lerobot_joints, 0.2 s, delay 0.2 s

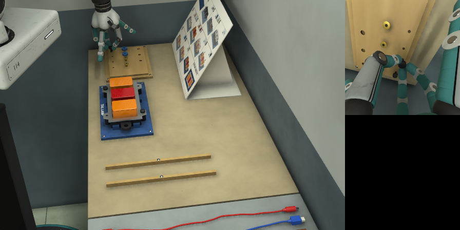R joints -80 54 94 -3 29 -81, 163 571 81, 4 6 -100, -96 28 -2, 14, tips 0 -15 146, 109 -36 133, 8 12 146, -9 12 146, -109 -35 133. Torso joints 858. Base. Camera 802 -985 901, -21 80 -57, 97 23 -3
{"j1.pos": -80.4, "j2.pos": 53.7, "j3.pos": 93.5, "j4.pos": -3.1, "j5.pos": 28.8, "j6.pos": -80.6, "grip.pos": 9, "thumb_x.pos": 0.0, "thumb_y.pos": -15.5, "thumb_z.pos": 145.9, "index_x.pos": 108.9, "index_y.pos": -35.6, "index_z.pos": 132.8, "middle_x.pos": 8.3, "middle_y.pos": 11.8, "middle_z.pos": 146.1, "ring_x.pos": -8.6, "ring_y.pos": 11.8, "ring_z.pos": 146.4, "little_x.pos": -108.7, "little_y.pos": -35.0, "little_z.pos": 133.1, "t1.pos": 857.8, "forward.pos": 0.0, "left.pos": 0.0, "turn_left.pos": 0.0}

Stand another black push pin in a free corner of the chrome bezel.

{"j1.pos": -75.4, "j2.pos": 43.7, "j3.pos": 111.7, "j4.pos": -5.1, "j5.pos": 20.8, "j6.pos": -76.7, "grip.pos": 8, "thumb_x.pos": 0.0, "thumb_y.pos": -14.8, "thumb_z.pos": 145.5, "index_x.pos": 108.2, "index_y.pos": -35.7, "index_z.pos": 132.6, "middle_x.pos": 7.8, "middle_y.pos": 11.1, "middle_z.pos": 145.8, "ring_x.pos": -8.0, "ring_y.pos": 11.0, "ring_z.pos": 146.0, "little_x.pos": -108.6, "little_y.pos": -35.0, "little_z.pos": 132.2, "t1.pos": 857.8, "forward.pos": 0.0, "left.pos": 0.0, "turn_left.pos": 0.0}
